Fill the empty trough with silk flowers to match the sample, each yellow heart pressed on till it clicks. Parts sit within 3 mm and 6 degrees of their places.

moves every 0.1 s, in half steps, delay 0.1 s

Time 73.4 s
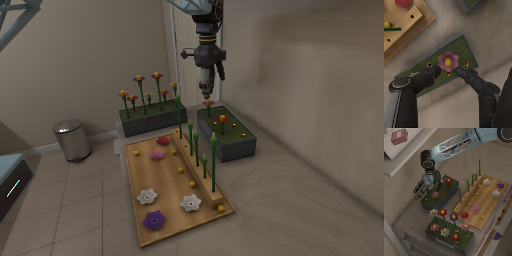C530 R516571439501600502536497593026t500474676i530623658m500524678r470625657e454470344

R504488414500524500500
R504492399500528500500
R503494393499532502500e480450432
R505498389499532502500t500499500m500501500
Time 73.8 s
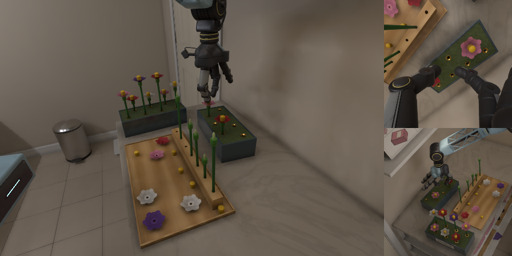C530 R517569419502600502554497584026t500474676i530623658m500524678r470625657e449458331

R505500389500534500500
R502502390500534500500t500499500m500501500
R502502390499534502500
R505504389499536502500
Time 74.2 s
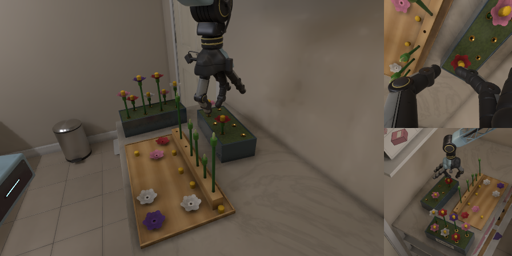C530 R517569395503600503574496568028t500473676i530623658m500525678r470625657e443449319

R502504390498536501500
R497506393498536499500
R489514401500538500500
R473520411500538500500
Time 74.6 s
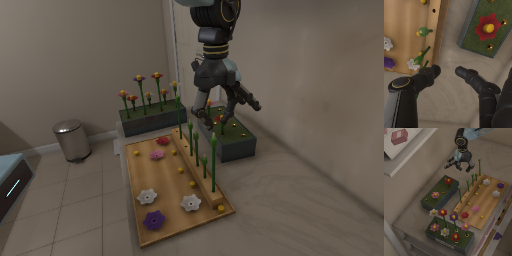C530 R516571372503600502590496544028t500473676i530623658m500525678r470625657e435442311

R463522431499534502500
R460524451498530501500
R469522468498522499500
R479518479500516500500
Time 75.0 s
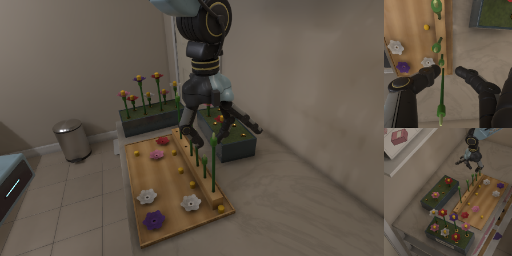C530 R509576360504600501597496523028t500473676i530623658m500525678r470625657e428438308

R489510488500510500500
hold
hold
hold
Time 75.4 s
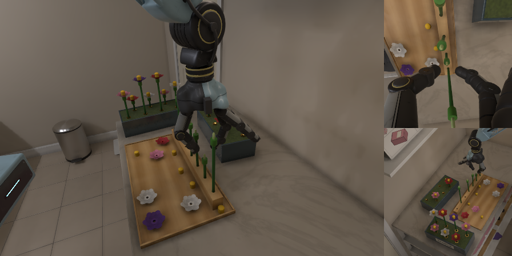C530 R507577359504600501598496518028t500473676i530623658m500525678r470625657e427438308

R500502500
R499514502
R498526501
R498536501
R499540502
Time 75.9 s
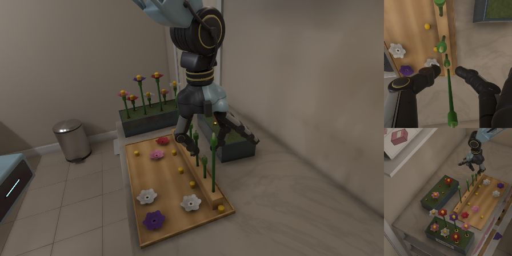C530 R507581359504600501598496519028t500473676i530623658m500525678r470625657e430439309

R500538500
R501530498t500501500m500498500
R500516500t500505500m500495500
R500506500t500508500m500492500
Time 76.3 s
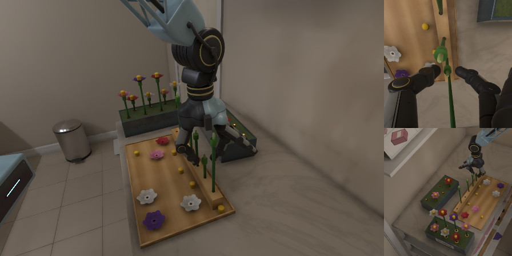C530 R507589359504600501598496519027t500474676i530623658m500524678r470625657e434442311

Rt500510500m500495500
Rt500505500m500495500
Rt500504500m500495500
Rt500503498i500500499m500492497r500498502
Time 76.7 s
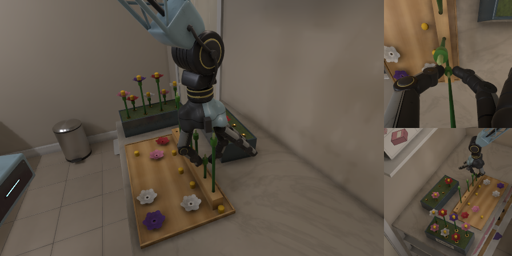C530 R507589359504600501598496519013t500481676i530623658m500518678r470625657e434442311

R500498500t500509496i500496503m500485493r500494505
R500484500t500513494i500493506m500479490r500493506
R500466500i500493505r500492506
R498446499t500514494i500495504r500492506e476484483
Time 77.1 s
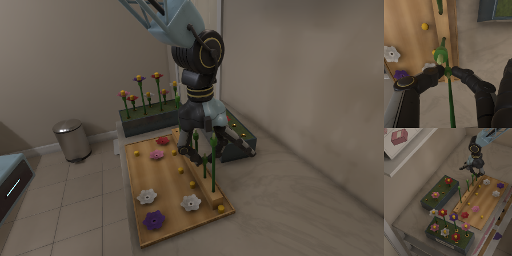C530 R507587359504600501598496519010t500482675i530615665m500516677r470619662e432440310

R501434502t500513495i500495503r500492506
R508432509i500493504r500492505
R516436523r500492505
R530450548499498502500i500493504r500492505
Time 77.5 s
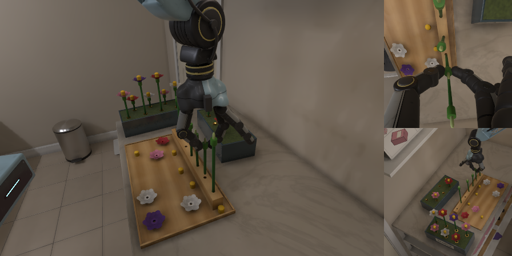C530 R508573361504600501598496519010t500482675i530607670m500516677r470609669e426437308

R536466571i500492504r500492505
R522484590
R501492598i500494503r500496502
R491496604502500499500i500495502
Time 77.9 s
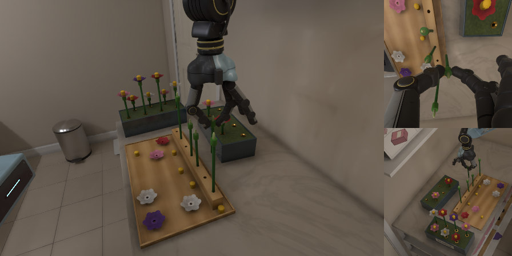C530 R514567377503600500598497520010t500482675i530599674m500516677r470600674e432442315

R493500606
R493500604r500498501
R493498604
R506498602
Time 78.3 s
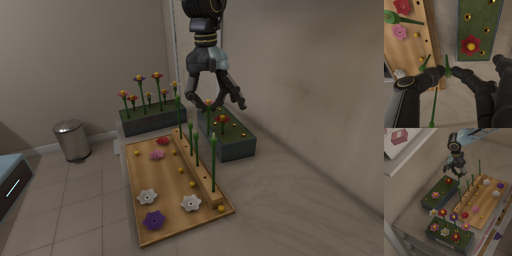C530 R512566399503600501598497519010t500482675i530595676m500516677r470598675e437447327

R520502597
R533508582500500500500
R536510564
R529510544
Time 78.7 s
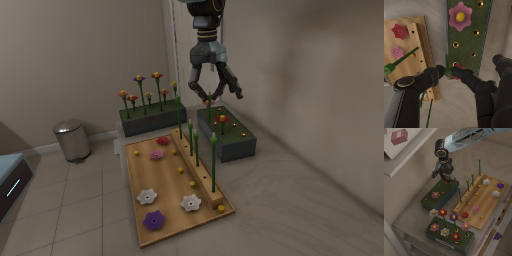C530 R517567419503600500598497520010t500482675i530595676m500516677r470597676e444457339

R520508526
R509504513
R503500505
R500500500
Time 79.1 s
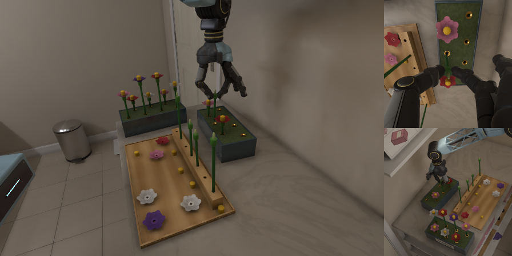C530 R521568424503600501598497520010t500482675i530595676m500516677r470597676e446461342

hold
hold
R500506500501500496500
R498514499
R498520499501500496500
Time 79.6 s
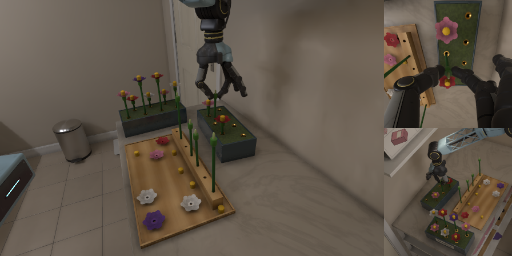C530 R521570424505600501598495520010t500482675i530595676m500516677r470597676e446460342

R501526498
R501536498e514514502
R500546500
R500554500
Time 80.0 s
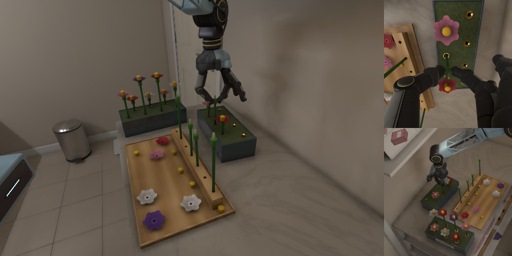C530 R521576424506600502598494520010t500482675i530595676m500516677r470597676e448463342

R498552499500500500500t500510496m500485494
R500544500t500503499m500495498
R502532501t500501500m500499500
R500516500t500501500m500499500
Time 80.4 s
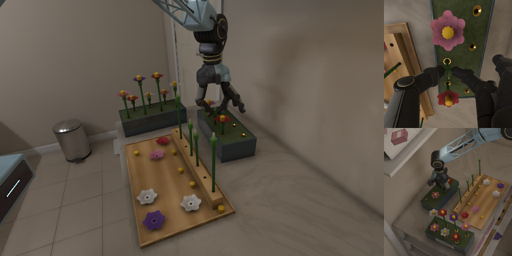C530 R521587425506600501598494519011t500482675i530595676m500517678r470597676e450466344

Rt500501500
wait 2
Rt500501499
Rt500498499m500501499
Rt500496499m500503499
Rt500496499m500503499
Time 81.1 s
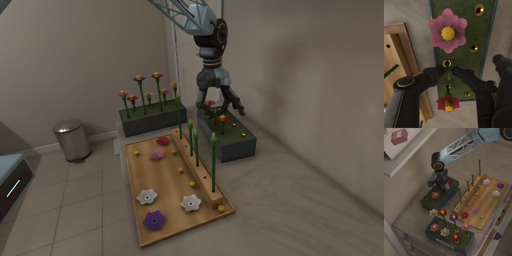C530 R521588424506600502598494520015t500480675i530595676m500518678r470597676e450466344

Rt500497500i500502499r500502499
R501490498t500496501i500515492m500503501r500514492
R501476498t500496501i500520489m500504501r500517490
R502460494i500520488r500515490
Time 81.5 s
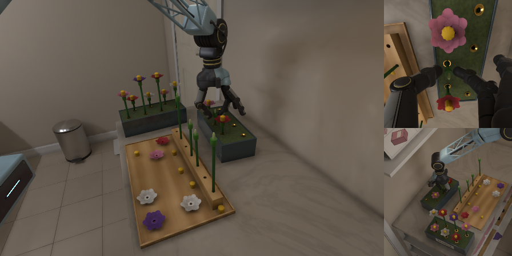C530 R521587424506600502598494520022t500476675i530603672m500521678r470605671e450465344

R502452484500504500500i500514490r500512491
R506448464502508501500i500510492r500510492
R506448441501512502500r500508493
R503448422501516502500t500496500i500504497m500504500
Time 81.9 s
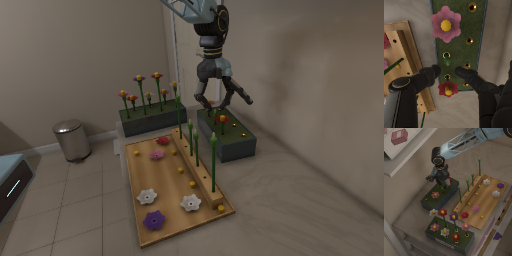C530 R522577419506600502599494516027t500474676i530622660m500524678r470621660e446459338

R496452412503518503500t500493500i500502498m500507500
R483456408504520501500t500490500m500510500r500502499
R470460406502522501500t500489500i500501499m500511500
R459462409501524502500t500489500i500504496m500511500
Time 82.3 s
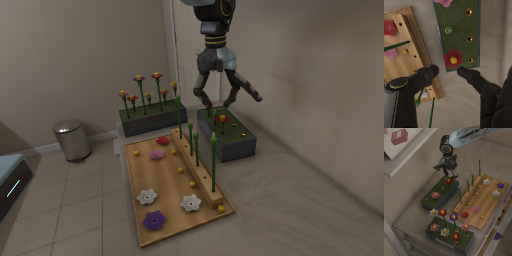C530 R519567400506600504600494501042t500467676i530622660m500532678r470625657e436447325

R452466412503524503500t500492500i500504496
R452468412504524501500
R452468412502524501500i500504496
R455470410501524502500
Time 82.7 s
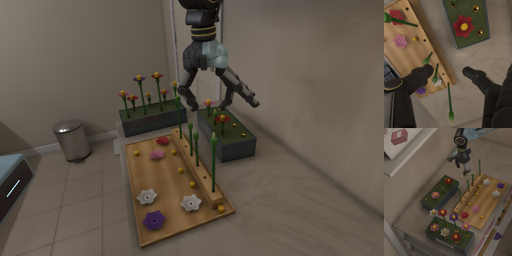C530 R509559381506600506598495483060t500458676i530622660m500541678r470625657e420436314

R456474406501524502500
R458478405504524501500
R458484407504526501500
R466500409504526501500
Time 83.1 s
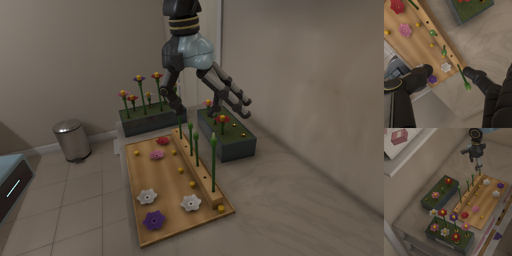C530 R500554360508599508593496465060t500457676i530622659m500541678r470625657e404429304

R473522420502524501500
R486550432502522501500
R496576447502518501500
R505596462502514501500
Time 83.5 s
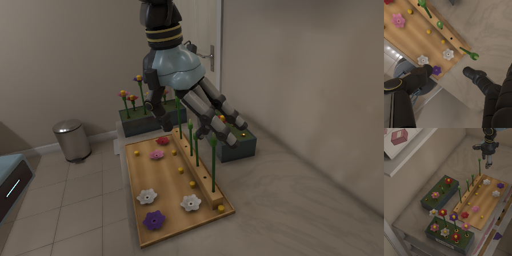C530 R495561344509599509586497448060t500457676i530622659m500541678r470625657e401428301

R505602474502512501500
R502602486502512499500
R501602496502510499500e573524508
R500596506501508498500
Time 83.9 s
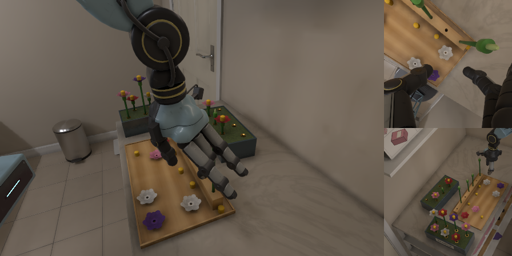C530 R495583339510599510581498441060t500457676i530622659m500541678r470625657e416432303

R503582511500506500500
R504562516
R504542514
R504524509
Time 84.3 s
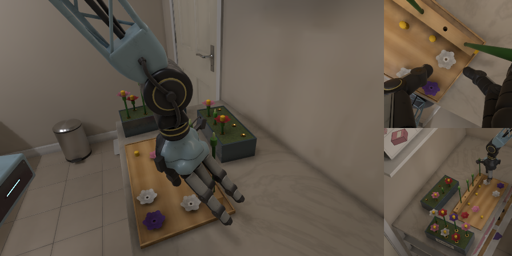C530 R496600342509599510578499438060t500457676i530622659m500541678r470625657e428438307

R501508504
R500502500
hold
hold
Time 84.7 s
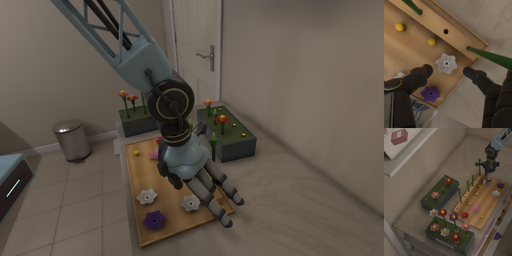C530 R496602343510599510579498438060t500457676i530622659m500541678r470625657e429439308

R499510502
R498522501
R499532502
R500536500
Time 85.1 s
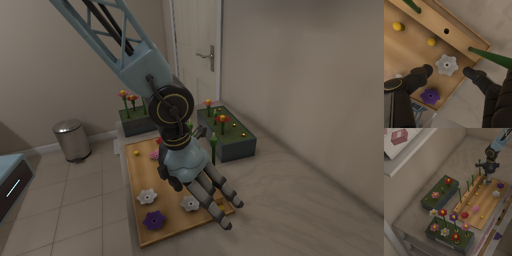C530 R496606343510599510579498438060t500457676i530622659m500541678r470625657e432440309

R500532500
R500524500t500502500i500503497m500498500
R498514499t500505500m500495500
R500506500t500508500m500491500
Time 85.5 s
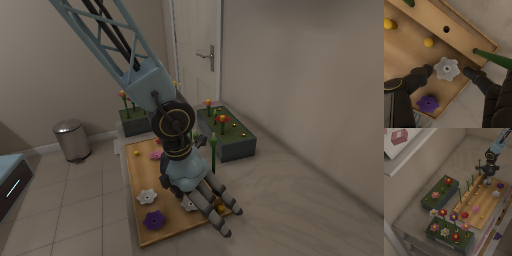C530 R496611343510599510579499438058t500458676i530622660m500539678r470625657e436443310

R500502500t500505500i500503497m500495500
Rt500505500m500495500
Rt500501500m500499500
Rt500503500i500503498m500495499r500498502
R501500498t500505499i500499501m500492498r500493506
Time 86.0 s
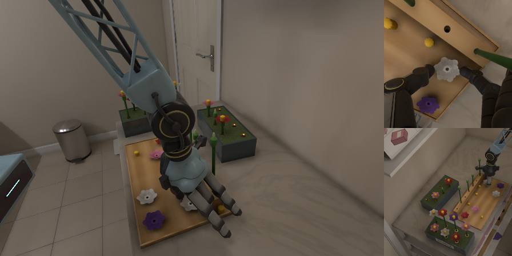C530 R496611343509599510579499438050t500461676i530621661m500534678r470625657e436443310

R501488498i500495504m500493498
R499470496500502500500t500507499i500492506m500494499r500492506
R493452488502502499500i500493506r500492506
R486440475503502497500i500492505m500494499r500492506
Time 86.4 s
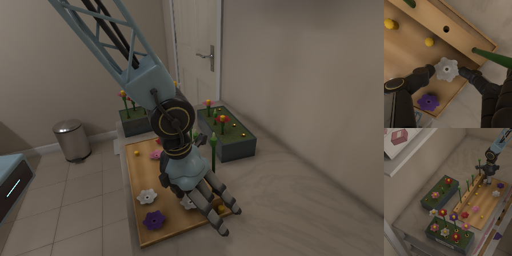C530 R496607342510599510578499437046t500462676i530615665m500532678r470616664e431440308

R480424467503504497500i500493505m500492499r500492505
R478412467505504497500i500494504r500493504
R483402481505500497500i500494503r500494503
R494398498502496499500i500497502m500493498r500494503
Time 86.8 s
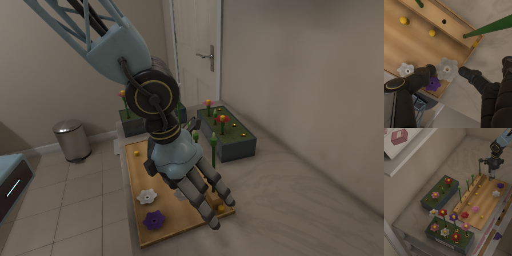C530 R492590336513598513577499436045t500463676i530608670m500531678r470606670e412431300

R502398521500492500500i500497502r500494503
R509400534499490502500i500496502
R515404544499488504500t500505499i500498501
R520410554498484501500
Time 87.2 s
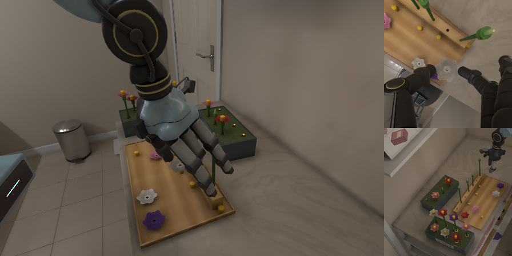C530 R492568341513598515580499440044t500463676i530602673m500531678r470600673e399427299

R527428566498480501500i500499500
R534448576499478502500
R539478588499478502500
R542502595499478502500
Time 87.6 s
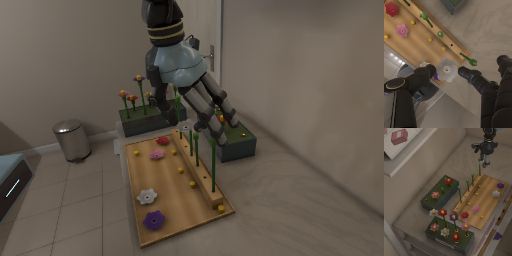C530 R499554355510598515588498453044t500464676i530601673m500530678r470600673e404428302

R540518599499478502500
R541526597500480500500e583532530
R535530595500480500500
R533532595501482498500
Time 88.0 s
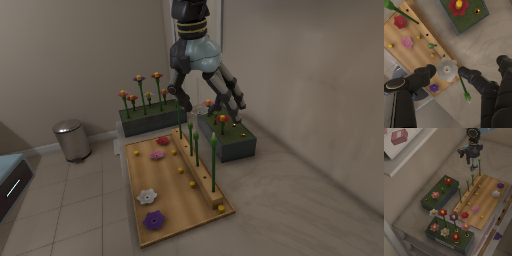C530 R507558376506599514595499467043t500464676i530601673m500530678r470600673e422435310

R532534599501482498500
R530532598500482500500
R529532596500482500500
R528532593501482498500
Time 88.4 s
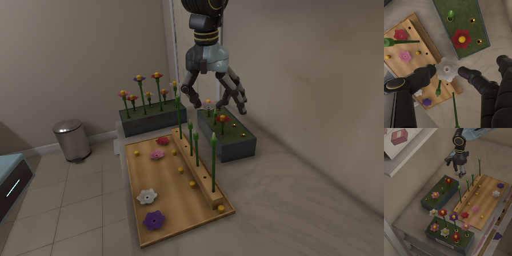C530 R514565397503599514598500481043t500464676i530601673m500530678r470600674e436445321

R525534582501486498500
R521534566501488498500
R517530544501490498500
R509522526501494498500
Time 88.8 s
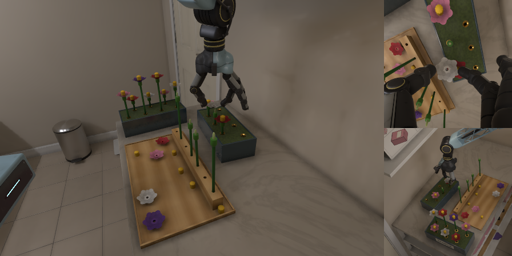C530 R520572414502599514600499492043t500464676i530601673m500530678r470600674e445455330

R504512509
R501504502
hold
hold
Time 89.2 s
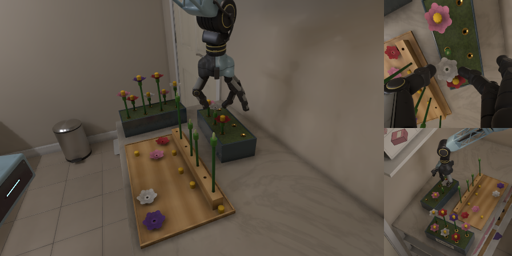C530 R521574416502599514600499493043t500464676i530601673m500530678r470600674e446456332

R502504521
R503510542
R503514540
R502512523
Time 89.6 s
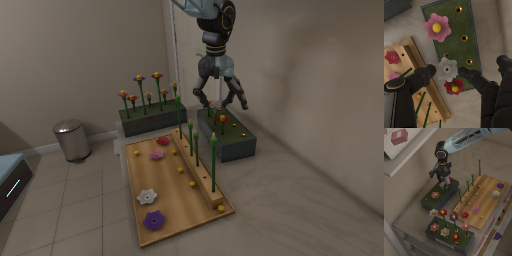C530 R521576423502599514600499493043t500464676i530601673m500530678r470600674e448459336

R502510509
R501510502
R501514498
R501516498i500499500m500496499
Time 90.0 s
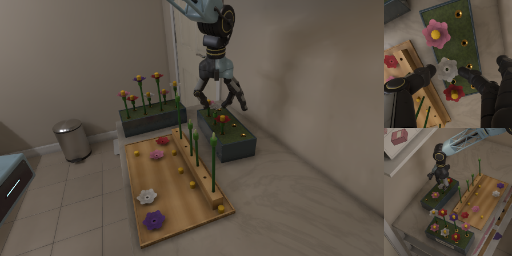C530 R521579424502599514600498493043t500464676i530601673m500530678r470600674e449461337

R500518500t500501500m500499500
R500516500t500499500i500501500m500499500
Rt500501500i500501500m500499500
Rt500501500m500499500
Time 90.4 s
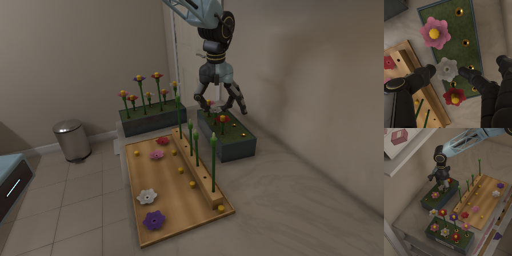C530 R522582424502599514600498493045t500463676i530601673m500531678r470600674e450462338

R498500499t500501500
hold
R500500500
Rm500498499
Rt500498499m500502499
